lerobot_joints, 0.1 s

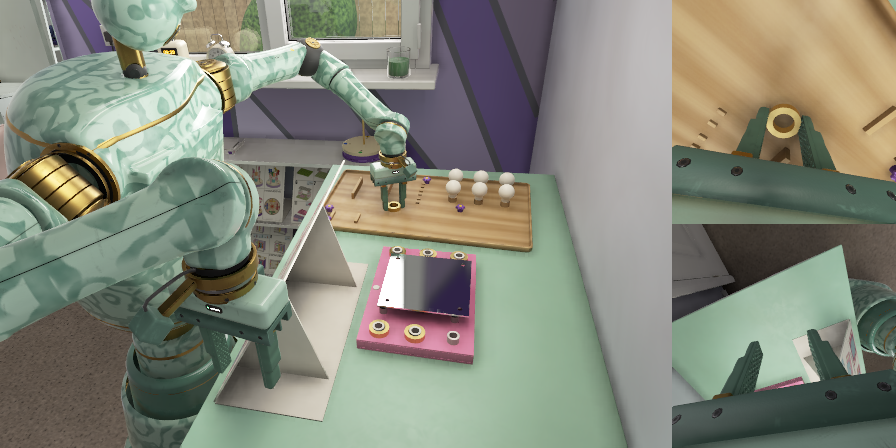R joints 141 77 -116 120 -117 120 100, 395 -373 281, 0 0 -100, -99 17 0, 53. L joints 103 68 -125 96 -111 66 -56, 452 432 20, 2 -1 -100, -91 -41 -1, 35. Torso joints 275. Base. Camera 603 -707 700, -22 81 -54, 97 22 -7
{"right_j1.pos": 140.9, "right_j2.pos": 77.3, "right_j3.pos": -116.4, "right_j4.pos": 119.9, "right_j5.pos": -117.0, "right_j6.pos": 120.4, "right_j7.pos": 100.3, "right_grip.pos": 48, "left_j1.pos": 102.7, "left_j2.pos": 68.3, "left_j3.pos": -124.9, "left_j4.pos": 95.9, "left_j5.pos": -110.6, "left_j6.pos": 66.3, "left_j7.pos": -55.8, "left_grip.pos": 32, "t1.pos": 275.0, "forward.pos": 0.0, "left.pos": 0.0, "turn_left.pos": 0.0}

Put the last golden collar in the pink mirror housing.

{"right_j1.pos": 140.9, "right_j2.pos": 77.4, "right_j3.pos": -116.4, "right_j4.pos": 119.9, "right_j5.pos": -117.0, "right_j6.pos": 120.5, "right_j7.pos": 100.2, "right_grip.pos": 48, "left_j1.pos": 104.3, "left_j2.pos": 69.1, "left_j3.pos": -124.8, "left_j4.pos": 97.1, "left_j5.pos": -111.2, "left_j6.pos": 68.1, "left_j7.pos": -56.3, "left_grip.pos": 0, "t1.pos": 274.9, "forward.pos": 0.1, "left.pos": -0.2, "turn_left.pos": 0.0}
